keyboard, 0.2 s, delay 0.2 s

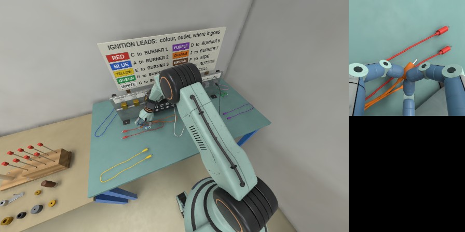R -224 679 448, -42 88 -23, -81 -25 53, 8, tips 0 -14 132, 7 4 128, -10 9 132. Base. Camera 1547, 0 78 62, 100 0 0

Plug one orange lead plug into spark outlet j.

> d22 r16 w7 k2 e8 j4 x8
